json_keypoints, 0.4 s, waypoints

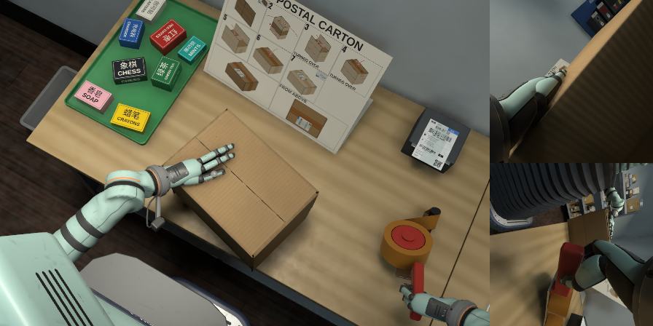R 382 -434 142, 43 13 -90, -24 97 2, 16, tips 11 24 104, 17 52 105, 4 54 106. L 384 74 160, 38 -21 -90, -79 43 -44, 24, tips 42 -88 62, 22 -120 81, 4 -129 85. Base. Camera 89 -176 1245, 31 16 -94, 49 -87 1
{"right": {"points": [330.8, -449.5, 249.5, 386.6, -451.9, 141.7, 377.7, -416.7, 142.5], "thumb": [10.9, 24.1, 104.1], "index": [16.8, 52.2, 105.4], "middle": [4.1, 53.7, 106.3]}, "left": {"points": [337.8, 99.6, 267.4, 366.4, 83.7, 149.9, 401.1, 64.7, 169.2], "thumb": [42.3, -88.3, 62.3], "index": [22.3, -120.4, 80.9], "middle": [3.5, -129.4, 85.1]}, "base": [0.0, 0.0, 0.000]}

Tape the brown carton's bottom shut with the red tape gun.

{"right": {"points": [402.3, -438.5, 321.8, 450.2, -431.7, 211.5, 445.3, -411.2, 212.7], "thumb": [16.0, 50.8, 93.5], "index": [17.1, 33.8, 98.4], "middle": [4.3, 42.4, 101.1]}, "left": {"points": [341.6, 99.7, 260.5, 372.5, 82.7, 144.8, 395.9, 69.7, 156.7], "thumb": [40.9, -88.0, 63.0], "index": [22.3, -113.5, 89.0], "middle": [5.5, -118.5, 95.0]}, "base": [-0.1, 0.0, 0.000]}
